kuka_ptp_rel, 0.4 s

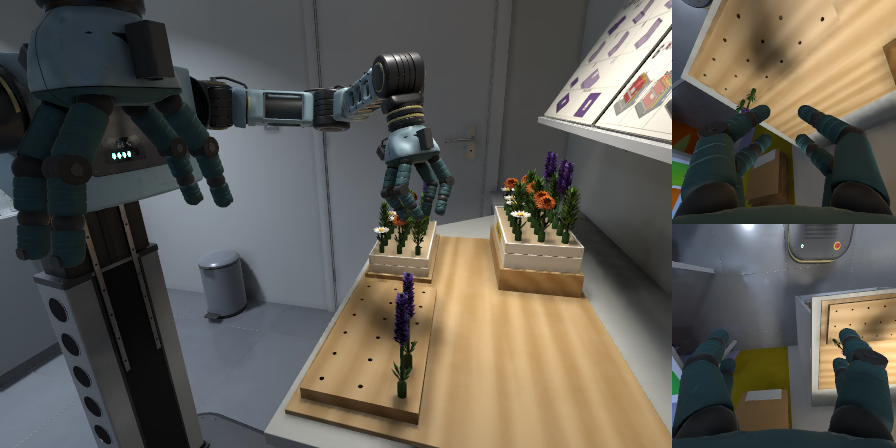R joints 138 55 -124 107 -64 90 135, 439 -251 346, 0 0 -100, 0 100 0, 112, tips 19 -66 131, 19 66 131, -19 66 131, -19 -66 131. L joints 81 37 -74 88 79 -84 -81, 574 133 245, 23 -18 -96, 63 77 0, 28, tips 19 22 131, 19 -22 131, -19 -22 131, -19 22 131. Torso joints 728. Base. Camera 685 -422 413, -41 85 -32, 91 42 -6

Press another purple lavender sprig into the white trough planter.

R: PTP_REL {A1 0.03, A2 0.02, A3 0.01, A4 0.06, A5 0.00, A6 0.01, A7 0.04}
L: PTP_REL {A1 0.08, A2 -15.84, A3 -2.38, A4 -12.17, A5 -3.97, A6 2.10, A7 3.86}
L: GRIP(27.9)
